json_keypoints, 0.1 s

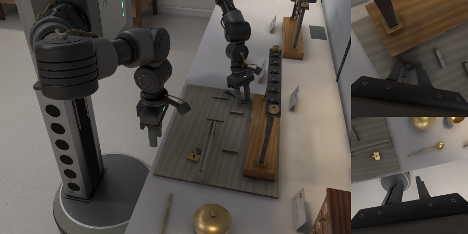R 366 -350 981, -1 0 -100, -1 -100 0, 33. L 593 181 765, 26 -22 -94, -63 -78 0, 37. Base. Camera 578 -1038 1647, -17 75 -64, 97 23 1
{"right": {"points": [366.9, -350.0, 1101.5, 366.6, -323.5, 981.5, 366.1, -376.4, 981.5]}, "left": {"points": [561.3, 206.6, 877.5, 574.9, 158.6, 764.8, 610.9, 202.8, 764.7]}, "base": [0.0, 0.0, 0.000]}

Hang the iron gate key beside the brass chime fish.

{"right": {"points": [367.0, -349.9, 1101.5, 366.7, -323.4, 981.5, 366.2, -376.3, 981.5]}, "left": {"points": [561.2, 207.6, 877.4, 575.7, 160.6, 764.6, 609.8, 202.6, 764.5]}, "base": [0.1, 0.0, 0.000]}
